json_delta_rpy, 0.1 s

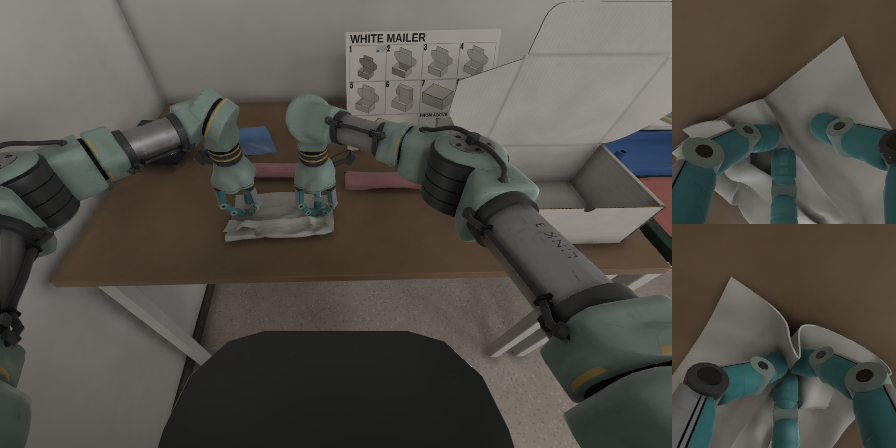R 585 46 15, 0 0 -100, -100 0 0, 4, tips 0 -6 145, 10 8 147, -10 7 147. L 578 216 22, 0 0 -100, 100 1 0, 19, tips 0 29 146, 10 -6 147, -10 -6 146. Base. Head 0 50. Camera 104 2 537, 64 0 -77, 0 -100 0

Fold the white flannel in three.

{"right": {"grip": 0.01}, "left": {"grip": 0.18}}
